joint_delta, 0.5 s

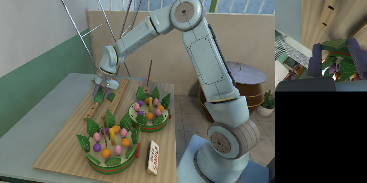R joints 26 34 34 101 6 42 11, 609 73 134, 22 48 -85, -49 -70 -52, 41. Torso joints 440. Base. Camera 121 448 547, 47 -68 -56, -82 -57 1

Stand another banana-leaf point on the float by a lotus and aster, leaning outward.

R575431576605423477289496 B500500500
